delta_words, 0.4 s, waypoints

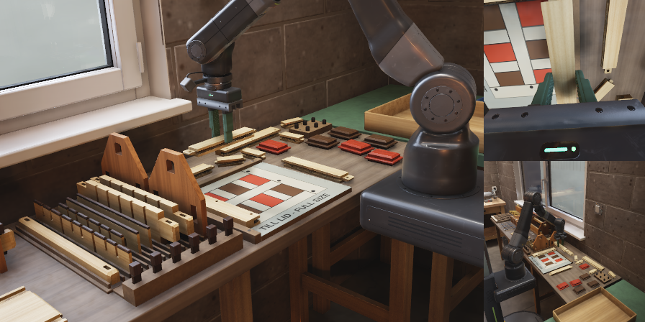R -73 426 1335, 0 100 0, -71 1 70, 33. Base. Camera 1359, -2 35 94, 100 6 0

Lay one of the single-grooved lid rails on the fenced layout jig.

R down 63 tipaway 0 close 10 B500500500
